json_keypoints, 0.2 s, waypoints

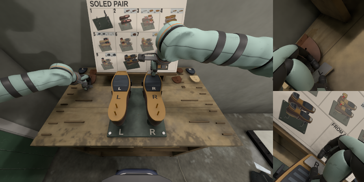R 579 -71 147, 1 9 -100, 100 -6 0, 13, tips 14 21 90, 15 56 92, 5 38 54. L 619 293 5, 0 0 -100, -100 -1 0, 9, tips 14 -23 91, 15 -53 92, 5 -37 63. Base. Head 0 33. Camera 238 1 419, 64 0 -77, 0 -100 0
{"right": {"points": [577.9, -81.3, 266.6, 562.0, -69.8, 147.0, 595.0, -71.8, 147.0], "thumb": [14.4, 21.4, 90.3], "index": [15.0, 56.5, 91.9], "middle": [5.2, 37.6, 54.2]}, "left": {"points": [618.7, 292.8, 124.6, 604.5, 292.8, 4.5, 633.8, 293.0, 4.6], "thumb": [14.1, -23.0, 90.7], "index": [14.7, -53.2, 91.8], "middle": [5.4, -36.6, 62.6]}, "base": [0.0, 0.0, 0.000], "head": [0.002, 0.569]}

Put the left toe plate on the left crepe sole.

{"right": {"points": [578.6, -81.1, 266.2, 558.0, -69.5, 146.8, 598.7, -71.9, 146.5], "thumb": [13.4, 15.4, 90.3], "index": [14.1, 60.2, 91.9], "middle": [5.2, 36.4, 61.2]}, "left": {"points": [619.0, 291.7, 124.9, 606.5, 292.3, 4.9, 631.5, 292.4, 4.9], "thumb": [14.1, -25.0, 88.7], "index": [15.8, -49.2, 90.1], "middle": [5.4, -36.6, 58.6]}, "base": [0.3, 0.0, 0.000], "head": [-0.001, 0.566]}
